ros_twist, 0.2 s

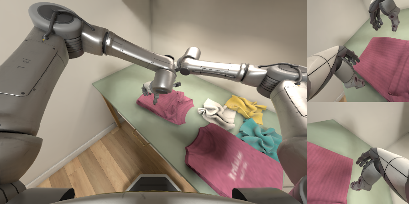R 743 -104 872, 3 5 -100, 76 65 5, 64, tips 12 11 134, 24 91 135, 7 91 135, -11 91 131. L 568 7 871, 3 5 -100, -88 -47 -5, 62, tips 12 -12 134, 25 -90 136, 6 -90 135, -11 -91 131. Base. Head 0 49. Camera 134 -2 1331, 66 0 -76, 0 -100 0

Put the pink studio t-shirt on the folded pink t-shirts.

right_twist: {linear: {x: 0.070, y: 0.105, z: -0.025}, angular: {x: -0.06, y: 0.06, z: 0.00}}
right_gripper: {position: 0.064}
right_thumb: {thumb_x: 0.000, thumb_y: 0.000, thumb_z: 0.000}
right_index: {index_x: 0.000, index_y: 0.000, index_z: 0.000}
right_middle: {middle_x: 0.000, middle_y: 0.000, middle_z: 0.000}
right_ring: {ring_x: 0.000, ring_y: 0.000, ring_z: 0.000}
left_twist: {linear: {x: 0.083, y: 0.118, z: -0.018}, angular: {x: -0.06, y: 0.05, z: 0.10}}
left_gripper: {position: 0.063}
left_thumb: {thumb_x: 0.000, thumb_y: 0.000, thumb_z: 0.000}
left_index: {index_x: 0.000, index_y: 0.000, index_z: 0.000}
left_middle: {middle_x: 0.000, middle_y: 0.000, middle_z: 0.000}
left_ring: {ring_x: 0.000, ring_y: 0.000, ring_z: 0.000}
cmd_vel: {linear: {x: 0.000, y: 0.000}, angular: {z: 0.00}}
head: {pan: 0.00, tilt: 0.00}
